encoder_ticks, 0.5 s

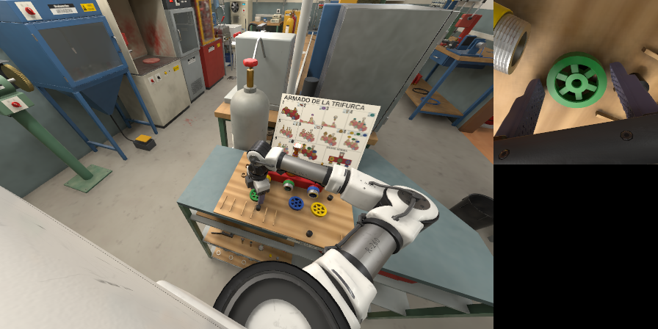R joints 40 88 -95 124 -95 88 129, 611 148 25, 0 0 -100, -71 -70 1, 69. Torso joints 626. Base. Camera 244 32 598, 63 28 -72, 40 -92 0
2504,3045,969,3454,972,3045,3519,69,626,0,0,2048

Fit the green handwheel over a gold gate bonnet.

2504,3044,967,3454,970,3043,3519,51,626,0,0,2048
